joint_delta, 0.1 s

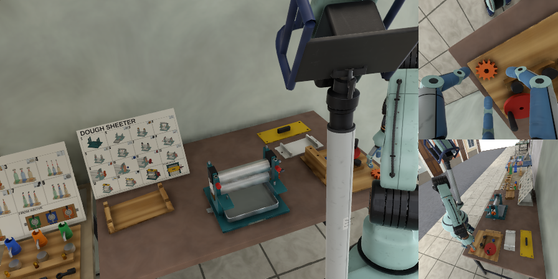R joints 42 24 114 11 36 -81, 311 -300 84, 0 1 -100, 86 51 1, 73, tips 0 -45 146, 39 22 147, -38 22 146. Torso joints 251. Base. Camera -491 597 978, 80 -21 -57, -31 -95 -10

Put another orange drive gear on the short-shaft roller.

R500516499504486495501t500500500i500501499m500500500
